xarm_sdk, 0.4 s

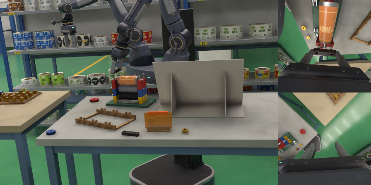R 428 -375 322, 0 0 -100, 0 -100 0, 70. L 365 1 199, 15 -30 -94, 89 46 0, 75. Base. Camera 1451 1573 565, -60 -76 -26, -77 63 -8
right.set_servo_cartesian([427.6, -374.9, 321.5, 180.0, -0.1, 0.0])
right.set_gripper_position(543)
left.set_servo_cartesian([365.2, 1.1, 199.1, -179.7, 19.8, 117.7])
left.set_gripper_position(579)
base.move(0.0, 0.0, 0.0)

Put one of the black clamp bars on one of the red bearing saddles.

right.set_servo_cartesian([427.6, -374.6, 321.6, 179.9, -0.1, 0.0])
left.set_servo_cartesian([366.5, -2.3, 194.7, -179.8, 20.0, 117.6])
left.set_gripper_position(502)
base.move(0.1, 0.0, 0.0)
